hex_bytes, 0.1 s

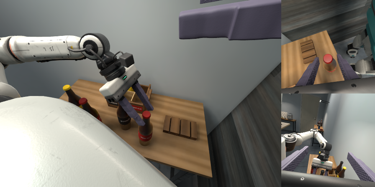R 82 29 190, -86 22 46, 45 -9 89, 128. L 16 341 222, 51 81 -28, -48 0 -88, 58. Base. Camera 1362, 0 73 69, 100 0 0

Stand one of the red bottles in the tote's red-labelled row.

8008008008008008000008017FE8718008008008B9800800800
